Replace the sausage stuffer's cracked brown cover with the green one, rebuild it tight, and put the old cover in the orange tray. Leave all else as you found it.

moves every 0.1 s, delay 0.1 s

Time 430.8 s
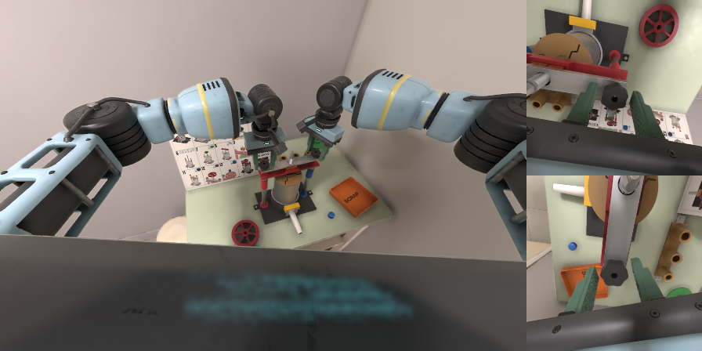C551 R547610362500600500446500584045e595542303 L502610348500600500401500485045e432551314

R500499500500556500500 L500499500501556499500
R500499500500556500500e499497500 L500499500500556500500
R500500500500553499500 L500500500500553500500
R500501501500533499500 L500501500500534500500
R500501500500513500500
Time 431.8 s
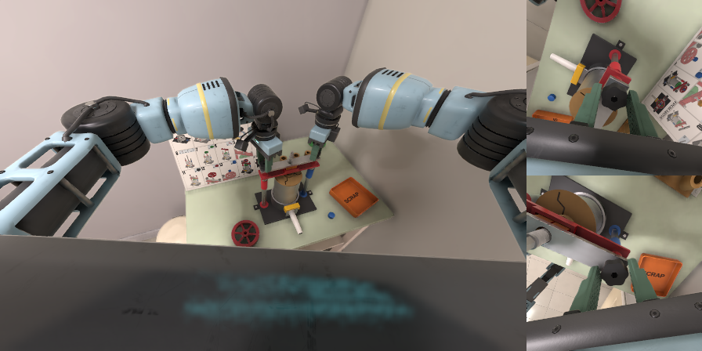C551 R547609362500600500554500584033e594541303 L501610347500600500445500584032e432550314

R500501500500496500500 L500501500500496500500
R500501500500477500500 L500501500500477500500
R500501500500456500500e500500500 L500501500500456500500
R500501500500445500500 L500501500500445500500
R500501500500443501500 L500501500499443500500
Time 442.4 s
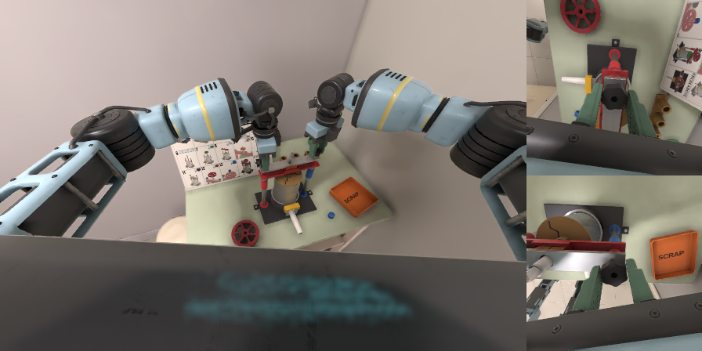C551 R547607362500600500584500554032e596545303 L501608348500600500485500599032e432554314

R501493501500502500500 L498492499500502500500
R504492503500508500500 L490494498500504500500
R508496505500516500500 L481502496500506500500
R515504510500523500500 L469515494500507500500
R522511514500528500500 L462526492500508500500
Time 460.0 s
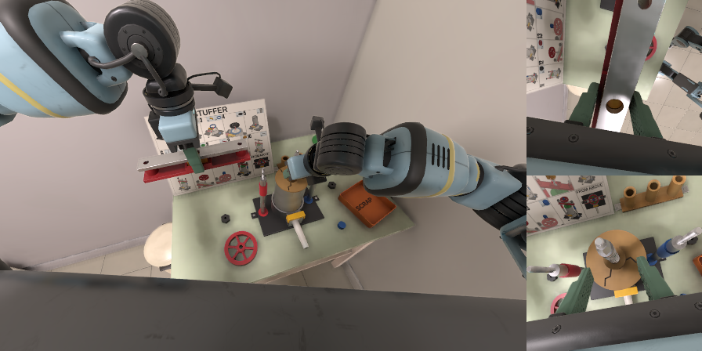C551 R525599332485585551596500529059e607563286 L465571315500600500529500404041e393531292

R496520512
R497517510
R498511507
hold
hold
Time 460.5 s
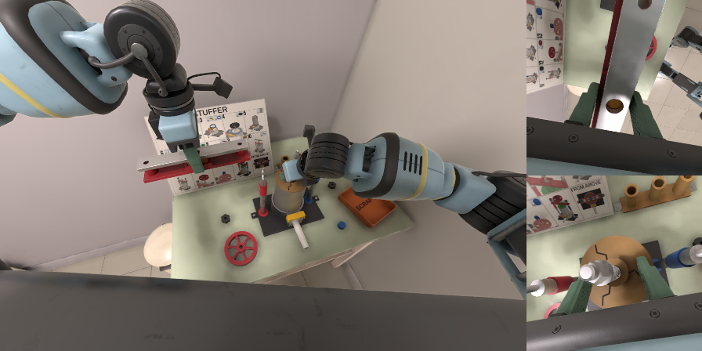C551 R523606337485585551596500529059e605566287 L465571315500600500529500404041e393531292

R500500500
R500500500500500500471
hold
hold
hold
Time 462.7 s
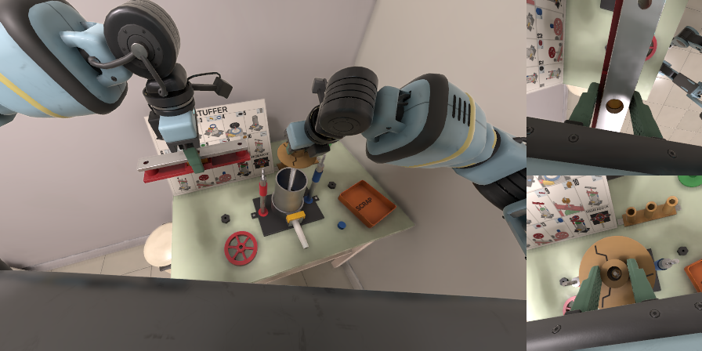C551 R523575337485585551596500529035e603550291 L465571315500600500529500404041e393531292

R516479500500504500500
R530488501500508500500
R544500502500511500500
R554510501500514500500
R557519501500515500500
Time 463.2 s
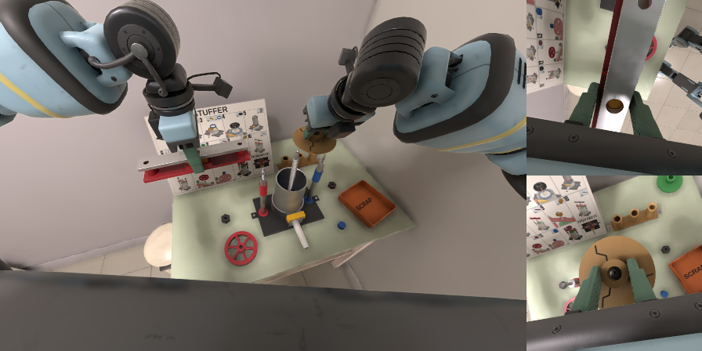C551 R535568338490585552598500519035e610547287 L465571315500600500529500404041e393531292

R555524501501514500500
R552531501500514500500
R548535501500513500500
R545541501500512500500
R540545501500510500500
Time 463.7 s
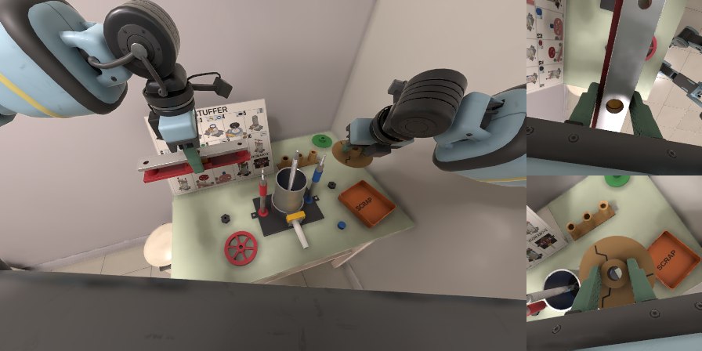C551 R564582338504585553600500493035e626554272 L465571315500600500529500404041e393531292

R533549500500509500500
R526551500500507500500e508513483
R517547500500505500500
R509537500
R504526499
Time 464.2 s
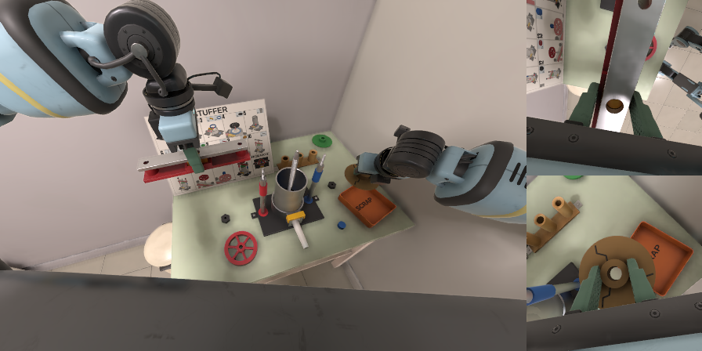C551 R580608339511585552598500478035e633562261 L465571315500600500529500404041e393531292

R501516499
R500507499
R500502500
hold
hold
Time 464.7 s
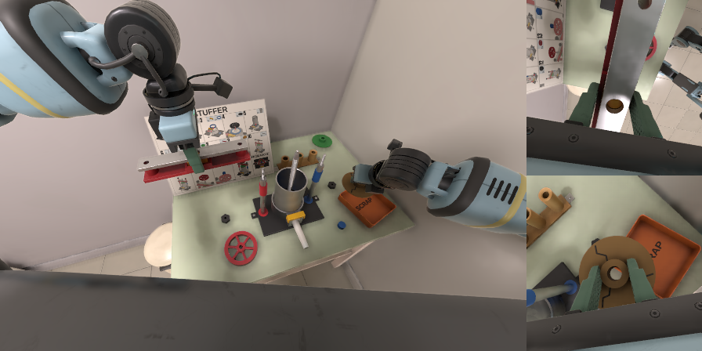C551 R581616339512585552597500478035e633565260 L465572315500600500529500404041e393531292

R505504500
R513510501
R525521502
R533531503
R537538504
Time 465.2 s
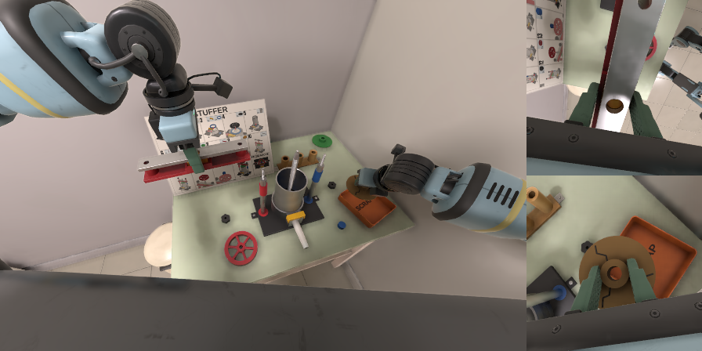C551 R591625340512585551597500478035e635566255 L465572315500600500529500404041e393531292

R535540503
R524538502
R511534500
R502528500
R501524500
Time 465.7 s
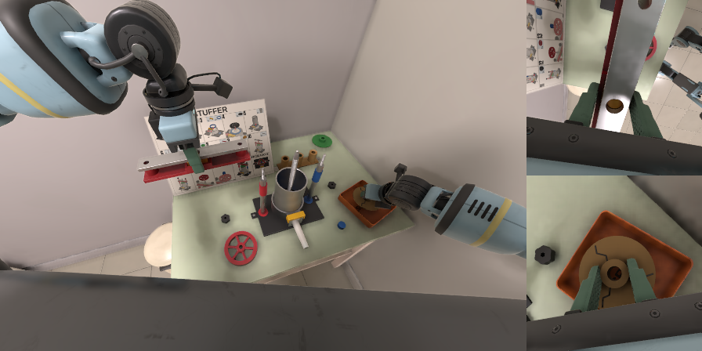C551 R601644341512585552598500478035e635571252 L465572315500600500529500404041e393531292

R500518500
R500512499
hold
hold
hold
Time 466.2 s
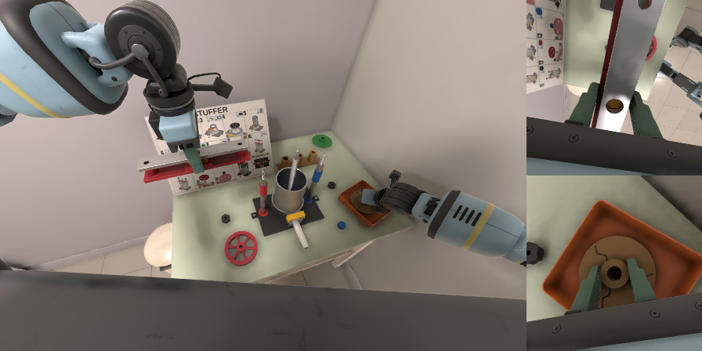C551 R602649341512585552598500478035e634573253 L465572315500600500529500404041e393531292

hold
R500502499
R500501499500501500520
hold
hold
R500499500
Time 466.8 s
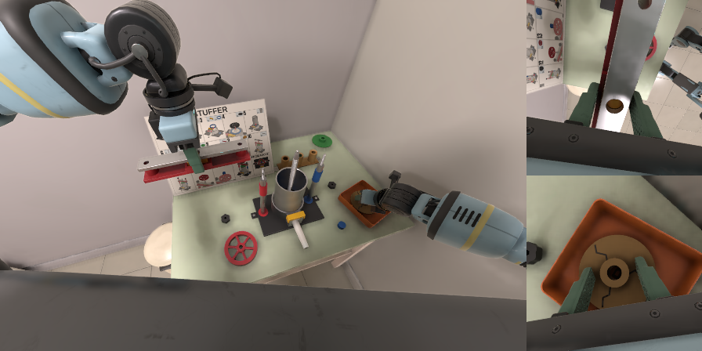C551 R602649341512585552597500477055e633574253 L465572315500600500529500404041e393531292

R499498499
R499493497
R499488494
R498484491
R497482492499500500504
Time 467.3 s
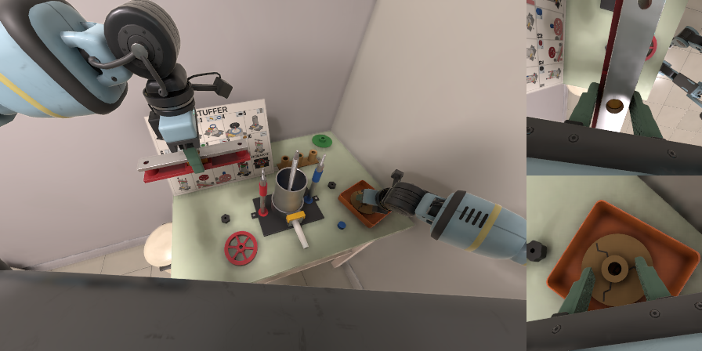C551 R601646339512585552597500477055e634572252 L465572315500600500529500404041e393531292

R495483505
R493487521500500500500e493497517
R490491539
R488492552500501500500
R487493559
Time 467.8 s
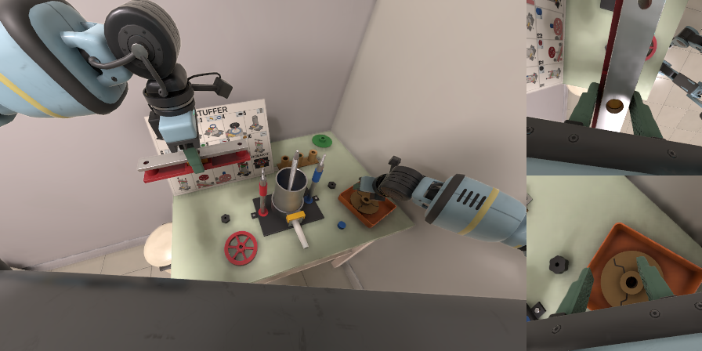C551 R597638353513585552597500476059e629571262 L465571315500600500529500404041e393531292

R488495559
R490496552500501500500
R492497541
R495498528
R497499518
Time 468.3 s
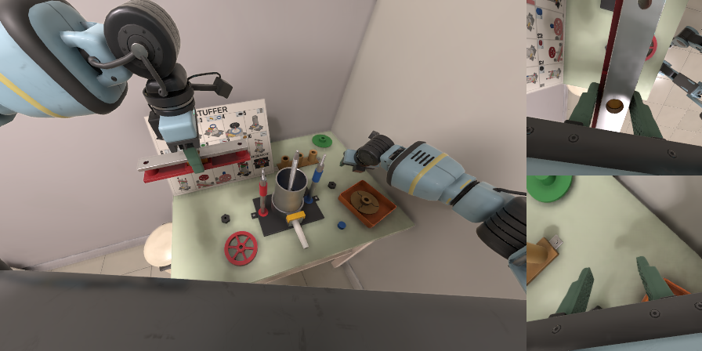C551 R592636377513585551597500475059e612573279 L465571315500600500529500404041e393531292

R499500508
R500500503
hold
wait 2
R501500499
R502500498 L501499500 B500500502
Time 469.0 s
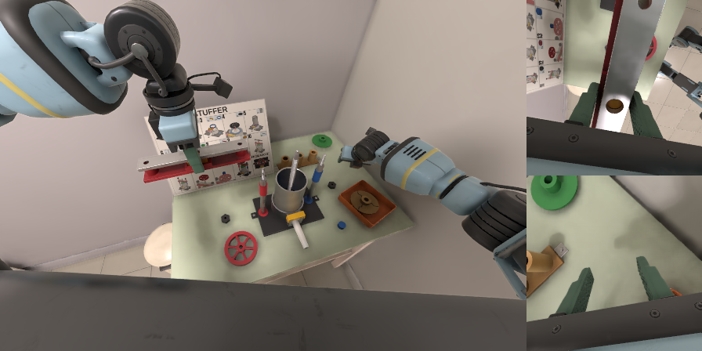C551 R591636380513585551597500475059e610573281 L465572315500600500529500404041e393531292

R503500498500501500500 L502499501500501500500 B500500503
R504500497 L503499501 B500499504
R506500496500501500500 L503499501500501500500 B500499505
R508500496500502500500 L504498501500501500500 B500499506
R508500495 L505498502500502500500 B500499507
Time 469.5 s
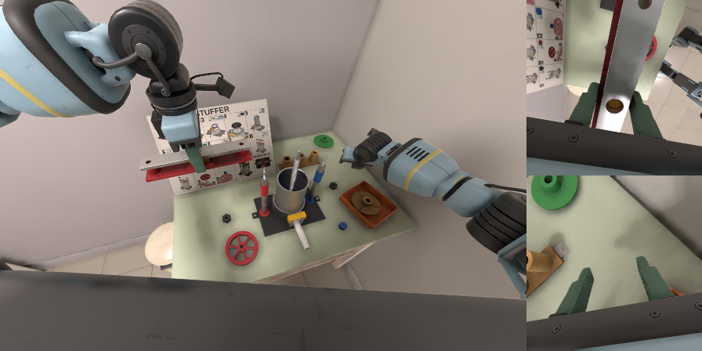C551 R594636378514585551596500474059e612573280 L466572316500600500528500404041e394531293

R508500495500501500500 L505499502500502500500 B500499508
R510501494500502500500 L506499502500502500500 B500499510
R512501493500503500500 L507499502500502500500 B500499511
R512500492 L508498502500502500500 B500498512
R513499491500502500500 L508499503500502500500 B500498512
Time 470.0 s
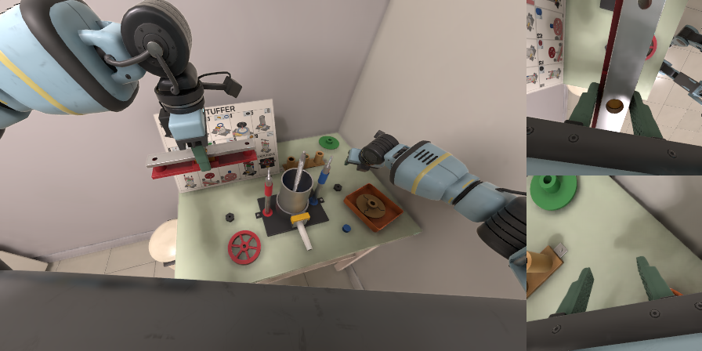C551 R599636375516585550595500470059e616572277 L470572317500600500525500403041e397531294

R514500490500503500500 L509499503500503500500 B500498513
R515500490500503500500 L509499503500503500500 B500498515
R515500489500503500500 L509498503501503500500 B499498516
R516500488500503500500 L511498503501503500500 B499498516
R517500487500504500500 L512499502500504500500 B500498517
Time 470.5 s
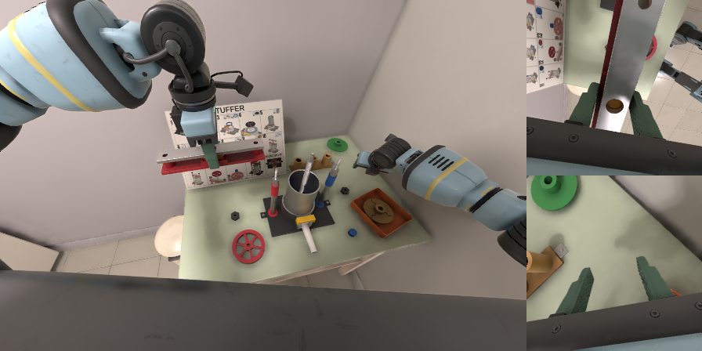C551 R607636369519585550594500465059e621572271 L474572319500600500519500402041e402530296

R518500487500504500500 L512499503500504500500 B500498518
R518501486500504500500 L512499504500504500500 B500498519
R519500484500504500500 L512499503500504500500 B500498520
R520499483500504500500 L513498502500504500500 B500497520
R520500483500504500500 L514499502500504500500 B500497521
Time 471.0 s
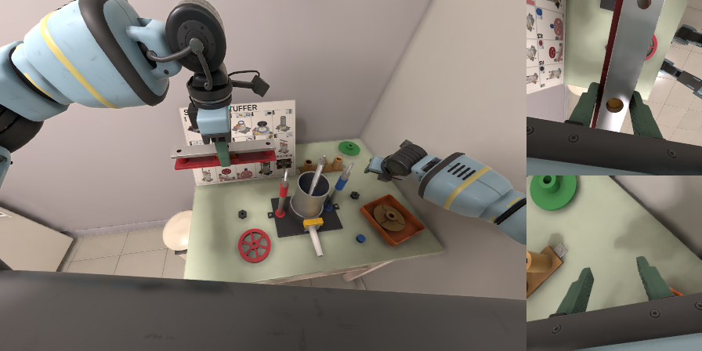C551 R617636362522585548591500458059e628570264 L481572320499600500512500401041e408530299

R520500483500504500500e512492486 L515499503500504500500 B500497521
R520500482500504500500 L515499503500504500500 B500497523
R520500481500505500500 L515498503500504499500 B500497523
R520501479500505500500 L515499501500505499500 B500497523
R521500479500505500500 L516499501500505500500 B500497523
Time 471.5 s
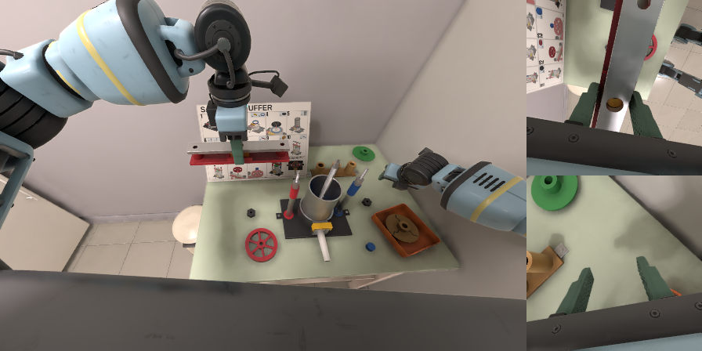C551 R627636352526585546587500451059e634567256 L489572322500600500504500400041e415530302

R520500479500504500500 L516499501500505500500 B500497524
R520500478499505500500 L516499502500505500500 B499497525
R520500477499505500500 L516498502500505500500 B499497525
R520500476500505500500 L517498500500505500500 B500497525
R520501475500505500500 L517499500501505500500 B500497525
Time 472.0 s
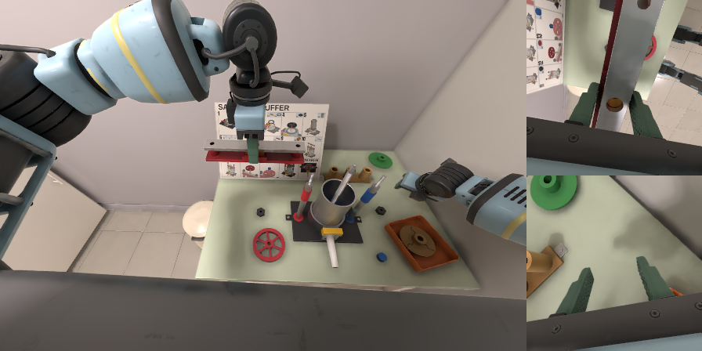C551 R638636340530585544583500443059e640564246 L498572323500600499495499400041e424530304

R519501476500505500500 L517499501501505500500 B500497525
R518500475500505500500 L517499500500505500500 B500497526
R518500475500505500500 L517498499500505500500 B500497525
R518500474500505500500 L517499499500505500500 B500496526
R518500474500505500500 L517499498500505500500 B500496526
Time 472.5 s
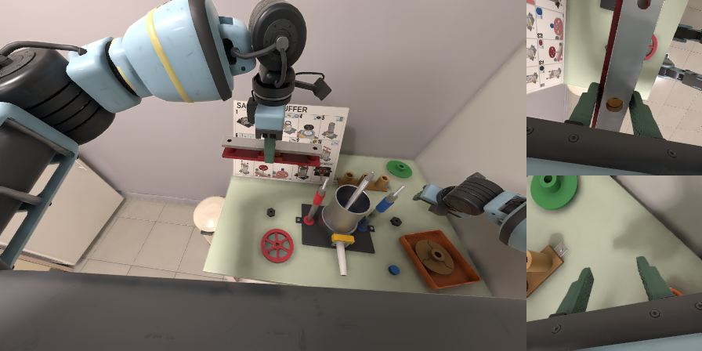C551 R648636327534585541577500436059e644558236 L507572323499600500485500401041e433530304

R517500474500505501500 L517499498500505500500 B500497525
R516500473500505500500 L516499498500505500500 B500497525
R515500473500505500500 L516498498500505499500 B499497525
R514500474500505500500 L516498498500504499500 B499497524
R514500474500505500500 L516499497500504500500 B500497524
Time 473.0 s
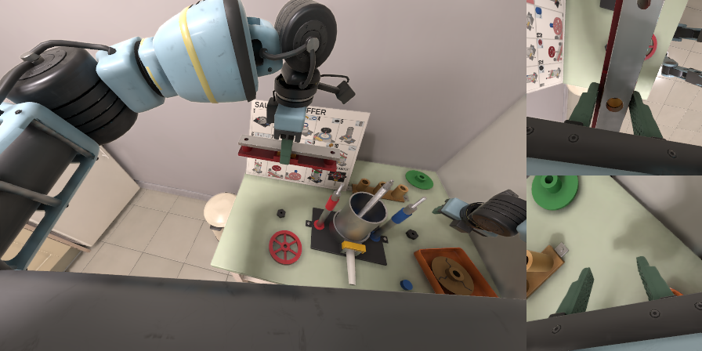C551 R657636313538585538571500429059e647552226 L516572322500600500476500403041e441530304

R513500474500505500500 L516499497500505500500 B500497524
R513501475499505500500 L515499498500505500500 B500497524
R512500475499504500500 L514499497500505500500 B500497523
R511500474500504500500 L515498496500504500500 B500497522
R511500475500504500500 L515498496500504500500 B500497522
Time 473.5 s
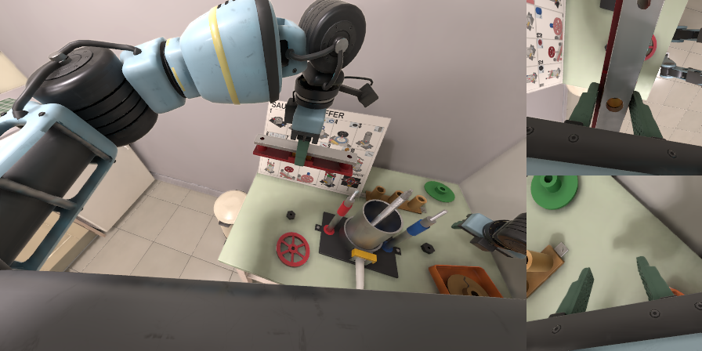C551 R664636299541585534564500423059e647545218 L524572321500600500468500405041e450529304

R510500476500504500500 L514499496501504500500 B500497521
R510500477500505500500 L513499496501504500500 B500497521
R509500477500504500500 L512499496500504500500 B500498520
R508500478500504500500 L512498496500504500500 B500498519
R507500479500504500500 L511499496500504500500 B499498518
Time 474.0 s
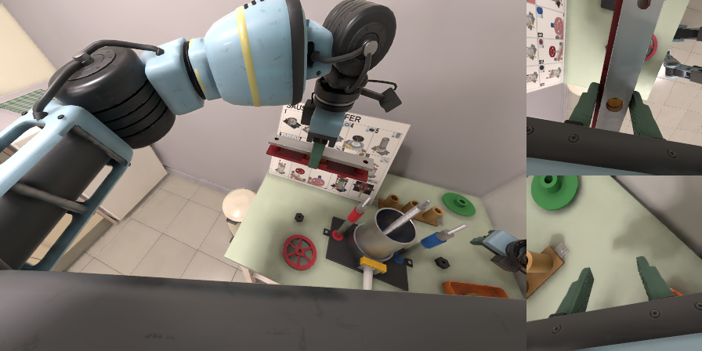C551 R669636286543585531558500419059e647539212 L531572319499600500461500408041e456529302

R506500480500503500500e498493488 L511499496500504500500 B499498518
R506500480500503500500 L511499496500503500500e510498497 B500498517
R505499482500503501500 L510498496500503500500e509496496 B500498516
R506499483500503500500 L509497497500503499500e507494496 B500498515
R504501483500503500500 L508501496500503500500e506499497 B500498514
